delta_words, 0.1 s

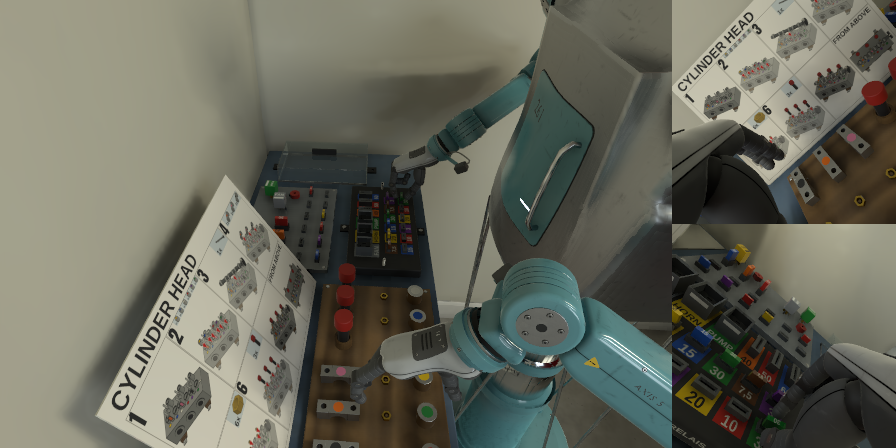R 163 611 844, -9 100 1, -98 -10 18, 4, tips 15 33 124, 16 61 125, 6 44 67. L 90 500 266, 3 100 0, 100 -3 -8, 96, tips 15 12 123, 21 -106 124, 4 -106 125. Base. Camera 647, 0 64 77, 100 0 0

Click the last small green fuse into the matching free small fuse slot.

R up 1 away 2 open 1t500500501i500500500m500500504 L right 0 B500500500
